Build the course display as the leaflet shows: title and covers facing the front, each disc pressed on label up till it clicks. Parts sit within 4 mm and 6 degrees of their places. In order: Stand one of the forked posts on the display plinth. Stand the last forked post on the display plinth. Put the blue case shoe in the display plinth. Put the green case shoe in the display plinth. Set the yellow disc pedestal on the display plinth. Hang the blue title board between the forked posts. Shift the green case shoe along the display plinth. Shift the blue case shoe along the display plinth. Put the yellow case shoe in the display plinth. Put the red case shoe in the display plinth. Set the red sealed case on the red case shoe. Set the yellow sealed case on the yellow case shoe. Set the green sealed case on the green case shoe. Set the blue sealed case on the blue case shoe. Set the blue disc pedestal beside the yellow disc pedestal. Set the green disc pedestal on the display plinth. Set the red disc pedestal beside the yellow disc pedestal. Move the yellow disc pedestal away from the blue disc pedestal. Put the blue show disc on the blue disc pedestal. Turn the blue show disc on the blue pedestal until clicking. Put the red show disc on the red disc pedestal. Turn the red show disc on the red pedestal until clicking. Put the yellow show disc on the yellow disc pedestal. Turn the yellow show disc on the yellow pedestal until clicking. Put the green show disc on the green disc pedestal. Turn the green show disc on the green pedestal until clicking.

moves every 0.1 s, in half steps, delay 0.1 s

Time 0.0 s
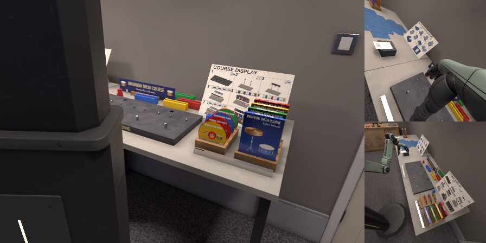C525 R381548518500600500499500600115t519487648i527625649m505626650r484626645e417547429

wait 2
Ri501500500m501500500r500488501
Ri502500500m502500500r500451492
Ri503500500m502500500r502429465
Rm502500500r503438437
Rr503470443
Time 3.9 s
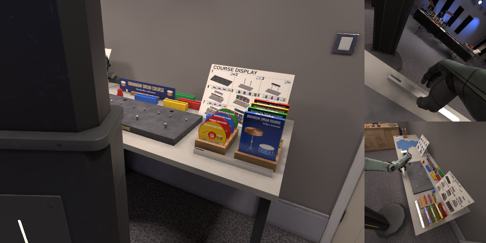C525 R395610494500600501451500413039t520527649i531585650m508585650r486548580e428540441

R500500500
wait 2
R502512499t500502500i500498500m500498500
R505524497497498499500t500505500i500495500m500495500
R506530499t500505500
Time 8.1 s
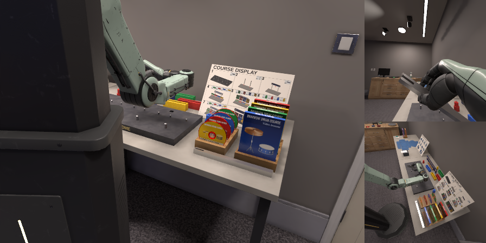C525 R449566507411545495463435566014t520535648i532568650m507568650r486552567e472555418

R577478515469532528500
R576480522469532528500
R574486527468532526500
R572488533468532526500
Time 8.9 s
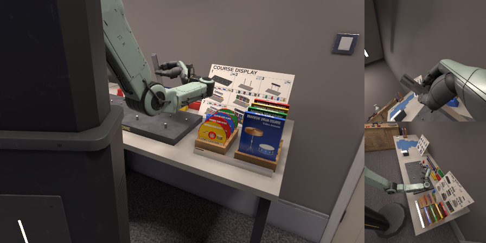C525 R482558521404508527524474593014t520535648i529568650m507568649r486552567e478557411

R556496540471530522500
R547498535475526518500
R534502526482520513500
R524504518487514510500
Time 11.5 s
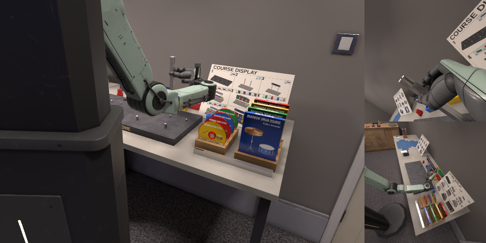C525 R495565532412500548548499588014t519535648i529568650m508568649r486552567e478556411

R500510500
R500510500
R500510500
hold
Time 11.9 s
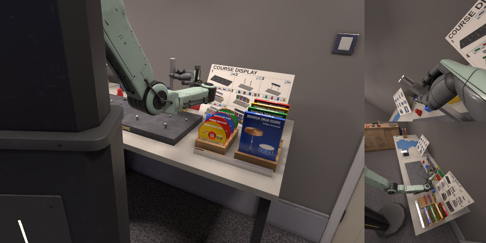C525 R495567532412500548548499588014t519535648i529568650m508568649r486552567e479556412

hold
R500504500t502524492i499487495m499489495
R498506501t501508498i500496498m500496498
Rt500499500i499500500m500501500
R499506498i499501500
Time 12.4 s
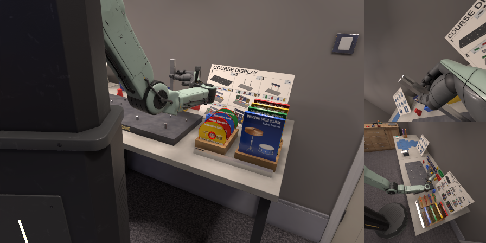C525 R495567532412500548548499588015t520534649i530569650m508568650r486552567e479556412

R500508500t499500500m500501500
R502504499t499500500i500501500
R511498495t499498500i500503500m500503500
R521494488t500495499i500509499m500509499r500498504
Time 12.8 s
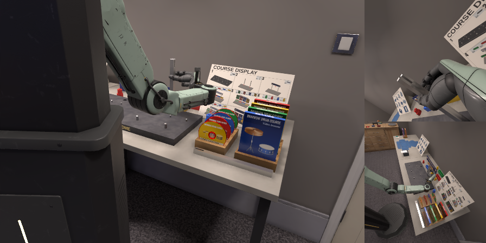C525 R496568532412500548548499588019t519532649i529570650m508570650r486552567e479556412

R526494486t500492500i501512500m500513500r500498506
R527498483499500498500t500494500i501511500m500511500r500499506
R530504475496502486500t500498500r500499507
R531506466492504473500t500502500r500499506
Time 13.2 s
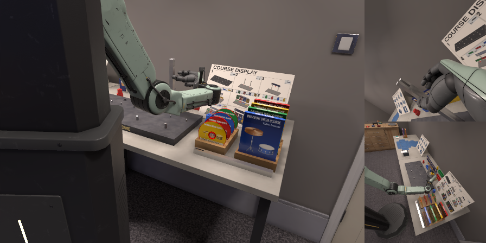C525 R502568528413502548548499587038t519525649i530582650m508583650r486550573e481556410

R529508458490504459500r500498505
R527510453487504449500t500502500r500499503
R524510456486506451500
R519508465489506461500
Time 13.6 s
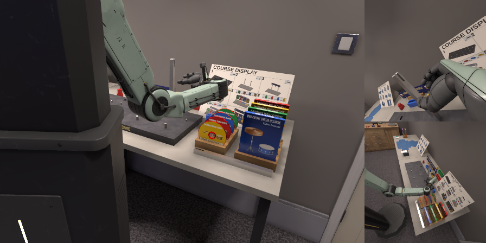C525 R508571519420534550550490586037t519528649i530584650m508584650r486548579e479560402

R514510474492502473500
R511510482493500485500
R507504490497500495500
hold
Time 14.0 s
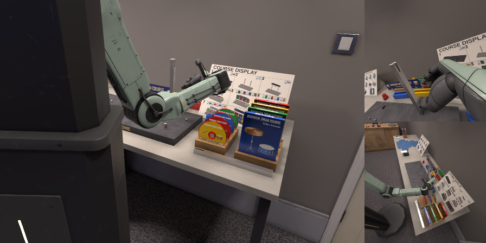C525 R512574513429550550550487585037t519528649i530584650m508584650r486548579e477561400

hold
hold
B497500500
B487500500
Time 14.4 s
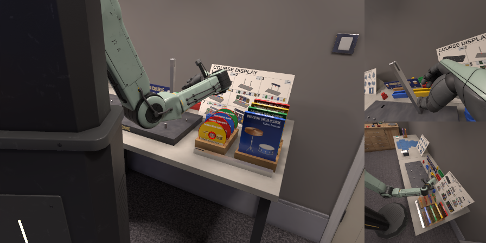C525 R512574513429550550550486586037t519528649i530584650m508584650r486548579e477561399

B473500500
B461500500
B454500500
B450500500
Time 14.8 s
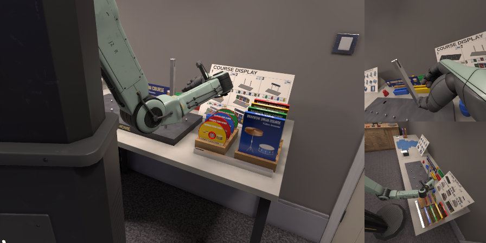C525 R512574500429550549550487586037t519528649i530584650m508584650r486548579e478561384

B450500501
B456500501
B466500500
R499502503 B478500500
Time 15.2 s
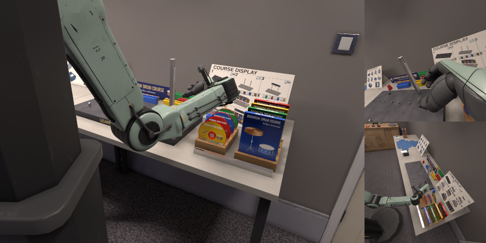C525 R512574480429550550550486586037t519528649i530584650m508584650r486548579e478561365

hold
hold
hold
hold
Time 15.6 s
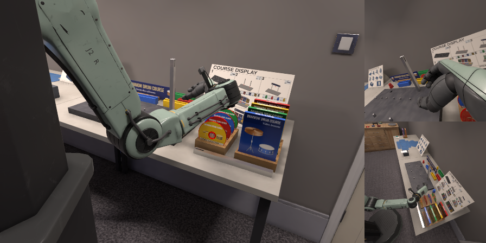C525 R512574477429550549550486586037t519528649i530584650m508584650r486548579e478561363

hold
hold
hold
hold
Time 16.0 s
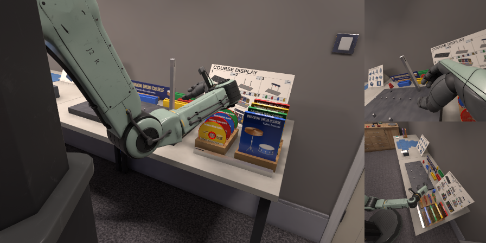C525 R512574476429550549550486586037t519528649i530584650m508584650r486548579e478561363

hold
hold
R510500482500500496500
R519504465497502488500
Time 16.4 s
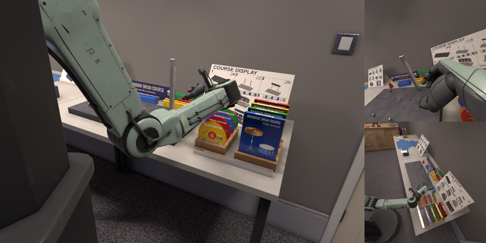C525 R512574476429550549550486586037t519528649i530584650m508584650r486548579e478561362

R526508446494506472500
R527512430491510456500
R526518418487514442500
R524526409484514432500
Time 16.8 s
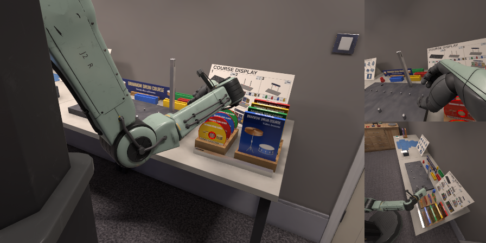C525 R519577463447569550550478583037t519528649i530584650m508584650r486548579e470566353

R524534403480516428500
R524542403476516429500
R525548411474514430500
R528554423472512429500
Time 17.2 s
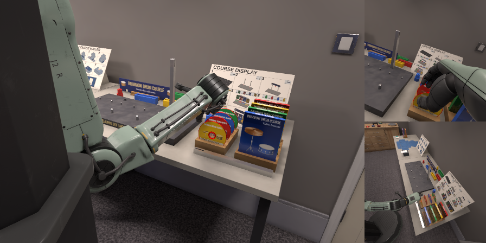C525 R527586442497591540545465582037t519528648i530584650m508584650r486548579e453570339

R535560447472508429500
R540566468471504432500
R540566486473502437500
R536562497478500446500
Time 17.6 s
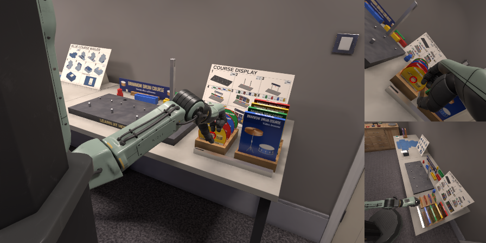C525 R537599430545587520532464588037t519528648i530584650m508584650r486548579e444570331

R525552502484498461500
R512540503491498476500
R505528502
R503518501498500496500
